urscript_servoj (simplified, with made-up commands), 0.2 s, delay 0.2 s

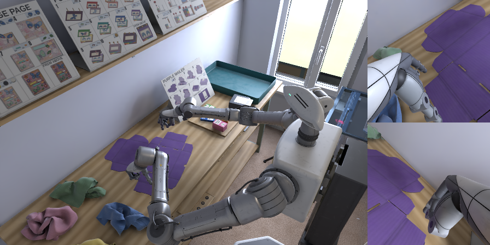R joints 51 30 -39 64 56 -40 2, 862 -179 55, 21 19 -96, 85 44 27, 0, tips 23 48 87, 19 51 134, 7 47 80, -10 43 72. L joints 45 41 -44 99 41 -84 62, 695 205 68, -19 -11 -98, -97 -13 20, 74, tips 9 10 133, 16 -112 134, 7 -47 80, -10 -43 71. Torso joints 718. Base. Camera -26 853 1172, 45 -64 -62, -82 -57 -1
right: servoj([0.8965, 0.5246, -0.6758, 1.1158, 0.9698, -0.7044, 0.0271])
right: rq_move(255)
right: set_thumb([0.023, 0.048, 0.087])
right: set_index([0.019, 0.051, 0.134])
right: set_middle([0.007, 0.047, 0.080])
right: set_ring([-0.010, 0.043, 0.072])
left: servoj([0.7836, 0.7099, -0.7734, 1.7320, 0.7071, -1.4687, 1.0798])
left: rq_move(74)
left: set_thumb([0.009, 0.010, 0.133])
left: set_index([0.016, -0.112, 0.134])
left: set_middle([0.007, -0.047, 0.080])
left: set_ring([-0.010, -0.043, 0.071])
set_torso([0.718])
set_base([0.000, 0.000, 0.0000])

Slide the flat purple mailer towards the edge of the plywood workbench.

right: servoj([0.8936, 0.4832, -0.6889, 1.0156, 1.0142, -0.6301, -0.0668])
right: set_thumb([0.022, 0.048, 0.087])
right: set_index([0.018, 0.051, 0.135])
right: set_middle([0.007, 0.047, 0.081])
left: servoj([0.7546, 0.6903, -0.8098, 1.6881, 0.6661, -1.4073, 1.0901])
left: set_index([0.016, -0.113, 0.135])
left: set_middle([0.006, -0.047, 0.080])
set_base([0.000, 0.000, 0.0002])
